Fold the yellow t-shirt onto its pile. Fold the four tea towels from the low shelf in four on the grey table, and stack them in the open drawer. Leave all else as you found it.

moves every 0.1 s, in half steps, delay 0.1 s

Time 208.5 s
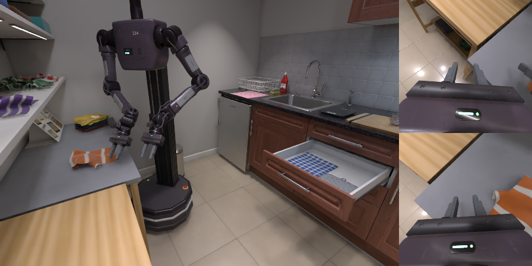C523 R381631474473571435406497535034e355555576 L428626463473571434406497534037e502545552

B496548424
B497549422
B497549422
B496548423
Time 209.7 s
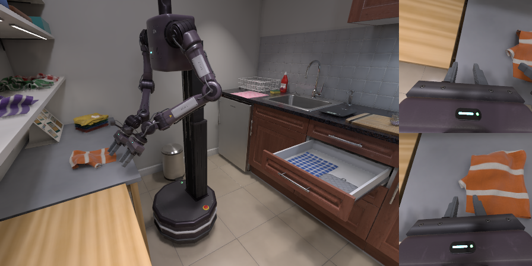C523 R370631489439571464446497584034e411555586 L401627452439571464446496584037e513545478

B498513479
B499507488
hold
hold
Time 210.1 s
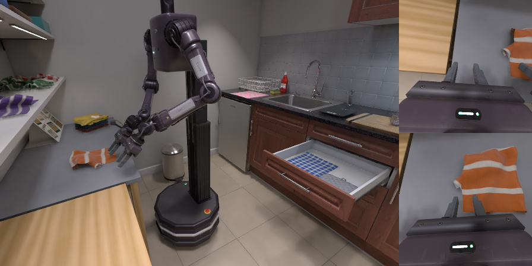C523 R369632491437571469452497588034e417555585 L398627452437571468452496588037e512545470

hold
hold
hold
R503516503
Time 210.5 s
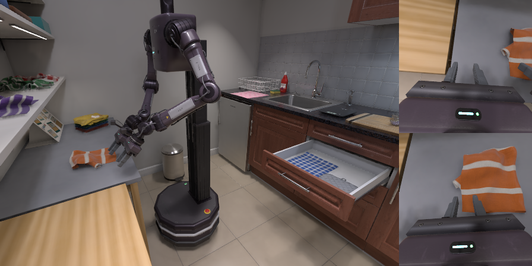C523 R369632491437571468452497588034e417555585 L397626452437571468452496588037e512545470

R505536505500502500500
R504542507
R505538505500502500500
R505526505
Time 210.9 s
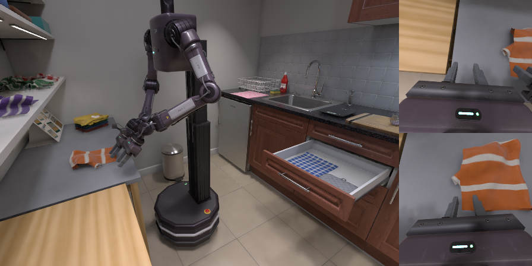C523 R370638491436571469453497588034e419555582 L398627452437571468452496588037e512545470

R503514503
R501510504
R500508502
R500508502
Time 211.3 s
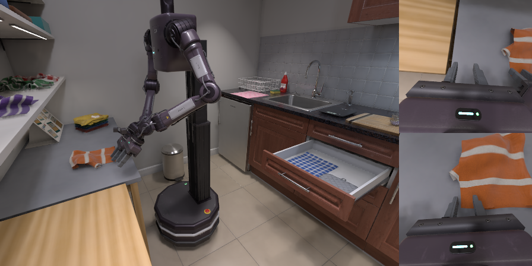C523 R370643492436571470454496589034e420554579 L398627452437571468452496588037e512545470

R501506502500500500493
R501504504
R499500504500500500487
R499500506
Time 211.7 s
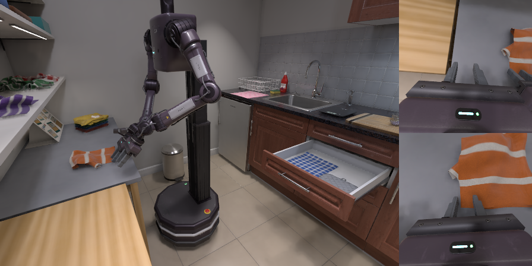C523 R370644492436571470454496589034e420554577 L397627452437571468452496588037e512545470

R501500504498500500490
R501502504
R501502504500500500496
R500502506
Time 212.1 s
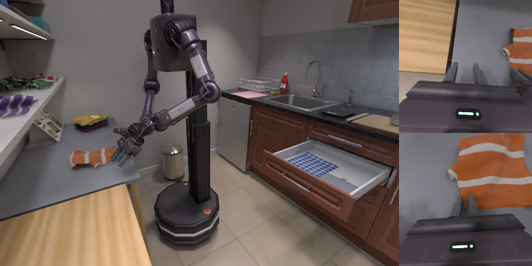C523 R370644493436570469454497589015e420554578 L397627452437571468452496588037e512545470

R500502506500498500496
hold
R501502504500500498495
R500502506
